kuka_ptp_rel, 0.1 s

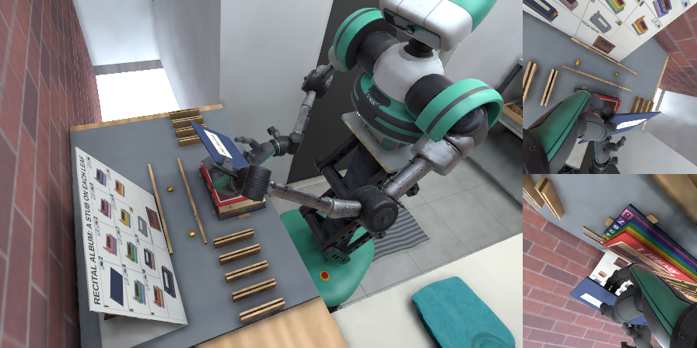R joints 3 33 -47 112 -75 -48 -74, 477 -123 155, 77 -4 63, 63 16 -76, 25, tips 15 27 124, 24 67 125, 6 66 125, -10 41 66, -21 39 60. L joints 49 12 -20 75 68 -92 84, 557 6 234, -29 -94 -19, -50 -2 86, 0, tips 13 -40 125, 23 -53 125, 6 -54 125, -10 -43 56, -22 -41 51. Torso joints 322. Base. Camera 757 578 868, -33 -59 -74, -92 38 11

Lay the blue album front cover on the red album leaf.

R: GRIP(15.5)
